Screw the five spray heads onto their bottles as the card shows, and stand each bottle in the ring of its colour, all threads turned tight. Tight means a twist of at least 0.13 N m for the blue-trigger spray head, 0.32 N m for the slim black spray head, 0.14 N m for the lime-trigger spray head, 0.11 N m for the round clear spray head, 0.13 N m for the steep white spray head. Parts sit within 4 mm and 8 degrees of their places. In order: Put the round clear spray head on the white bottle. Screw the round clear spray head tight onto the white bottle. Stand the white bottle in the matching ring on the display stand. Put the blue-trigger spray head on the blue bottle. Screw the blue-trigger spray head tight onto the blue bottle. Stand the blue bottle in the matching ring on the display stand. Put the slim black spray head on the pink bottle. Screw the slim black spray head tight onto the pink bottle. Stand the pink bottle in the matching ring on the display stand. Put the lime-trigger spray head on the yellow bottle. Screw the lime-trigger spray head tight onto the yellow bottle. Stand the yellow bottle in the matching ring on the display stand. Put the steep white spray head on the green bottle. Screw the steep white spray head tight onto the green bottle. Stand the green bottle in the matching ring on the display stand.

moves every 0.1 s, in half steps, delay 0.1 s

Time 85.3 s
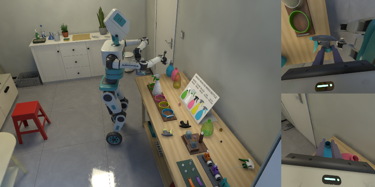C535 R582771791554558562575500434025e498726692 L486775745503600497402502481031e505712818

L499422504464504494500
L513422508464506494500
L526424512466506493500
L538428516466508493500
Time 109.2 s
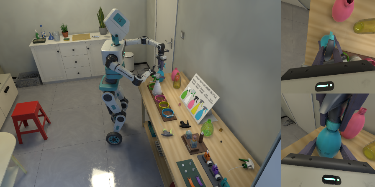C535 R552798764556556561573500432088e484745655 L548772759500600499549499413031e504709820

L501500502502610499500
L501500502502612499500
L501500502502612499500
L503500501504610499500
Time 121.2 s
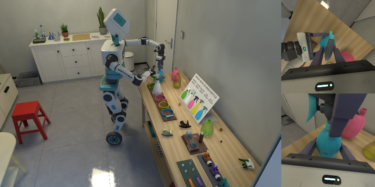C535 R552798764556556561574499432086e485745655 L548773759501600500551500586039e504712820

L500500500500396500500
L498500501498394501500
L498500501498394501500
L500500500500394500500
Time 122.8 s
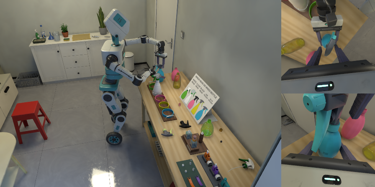C535 R552798764556556561574499432086e485745655 L548763759501600500420501561056e504706820

L500438500
L500462500
L500484500
hold
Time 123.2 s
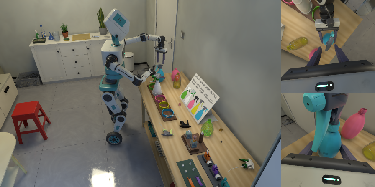C535 R552798764556556561573499432086e485745655 L548751759501600500420501561056e503700818

hold
L493492509492488501500
L483484519485478499500
L479480525480474497500
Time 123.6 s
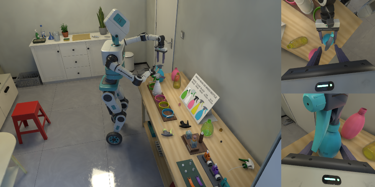C535 R552798763556556561574499432086e485745655 L547750760501600496417503556056e503700820

L478480523478472497500
L479478525478472499500
L479478525478472499500
L481478524478472499500
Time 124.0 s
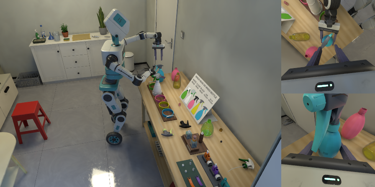C535 R552798764556556561574499432086e485745655 L542746765506598481408513536056e499701836

R499494498500502500500 L481478524480472499500
R501468491 L479478525480472499500
R501438480500504500500 L479478525478472499500
R505416466500506500500e501450468 L481476524478472497500
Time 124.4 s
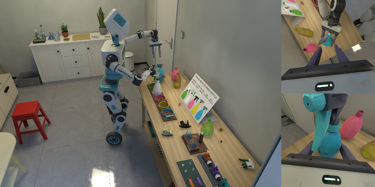C535 R552793762557556560573499431086e485744654 L538741771513594468402518513056e492703850

R505404456500508500500e500438464 L481476524480474497500
R504400452500510500500e495438462 L485480523482476498500
R504402454500510500500e491440465 L487484517485480501500
R506402453500510500500e488442466 L493492509492490501500
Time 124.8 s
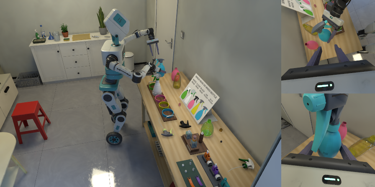C535 R553772753561556556568499427086e484732646 L534736776523588458403521490056e483706862

R506400453500508500500e487438471 L497498503
R504400454500508500500 L500500500500500500500
R504402454501510502500
R504400452500510500500
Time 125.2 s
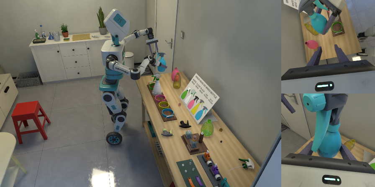C535 R554750742565556552563500422086e481719639 L533735777524587456403520487056e481706865

R505402449500510500500
R505408443500508500500e471452474
R503414433500508500500
R503428420500508500500
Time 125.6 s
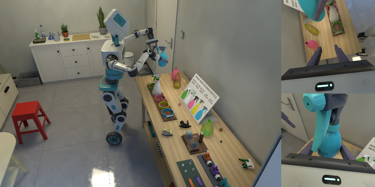C535 R555730730568556548557500418086e476709634 L533735777524587456403520487056e481706865

R501444408500506500500
R497464399500504500500
R496482395
R495502393
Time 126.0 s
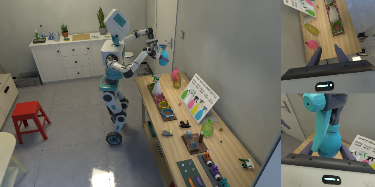C535 R554719710570556545554500416086e465706625 L533735777524587456403520487056e481706865

R495516393
R495524393e428514466
R493528394500498500500
R494528396
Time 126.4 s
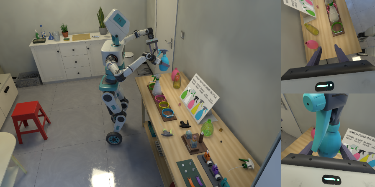C535 R553722686570555545554500416086e450710616 L533735777524587456403520487056e481706865

R492532396
R493536398498500501500
R491540399
R490546402
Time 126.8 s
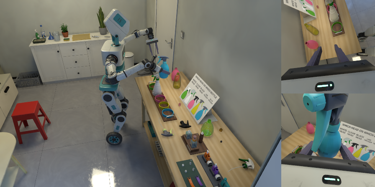C535 R552730664570555546555500416086e437714612 L533735777524587456403520487056e481706865

R491550403
R489556406500502500500
R488560409
R487564411498504501500
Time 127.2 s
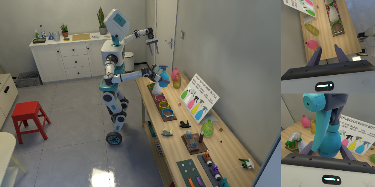C535 R549741643570555546554500416086e429715611 L533735777524587456403520487056e481706865

R486568416498504501500
R485572418499504498500
R486574420499506498500
R486576420
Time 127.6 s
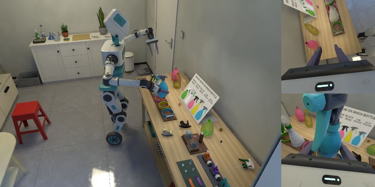C535 R547756624571555543552500415086e425716611 L533735777524587457403520487056e481706865

R485576423498504501500
R485574423498504501500
R485572424498506501500
R489560440
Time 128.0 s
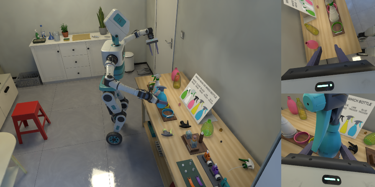C535 R543772607573555541549500413086e427719611 L533735777524587457403520487056e481706865

R493542456
R496522478500502500500
hold
hold
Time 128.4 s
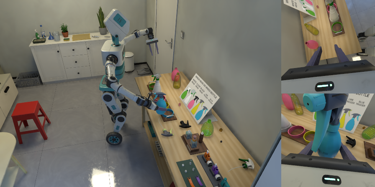C535 R542780599574555540548500412086e432722612 L533735777524587457403520487056e481706865

hold
hold
R521504511e520498503
R542506523
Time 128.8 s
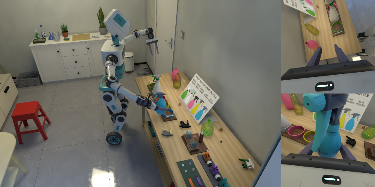C535 R542780599574555540548499412086e432722612 L533735776524587457403520487056e481706865

R556510531501500502500
R558510530
R553512530
R545518524
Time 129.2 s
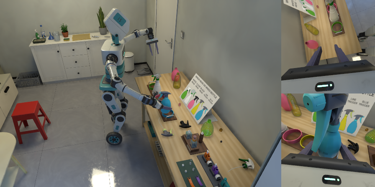C535 R554783606573555540548501412086e441724614 L533735777524587457403520487056e481705865

R529530515500500500500
R513540506
R503538501
R500534500
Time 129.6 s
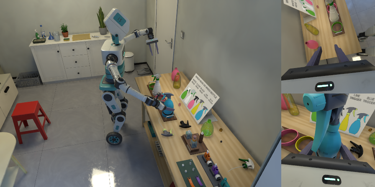C535 R559790609573555540548501412086e448728617 L533735777524587457403520487056e481705865

R500526500
R500520500
R500510500
hold
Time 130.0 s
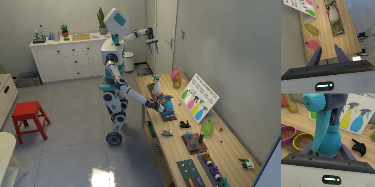C535 R560795609573555540548501412086e450732618 L533735777524587457403520487056e481705865

hold
R500502500500500500513
hold
hold
hold
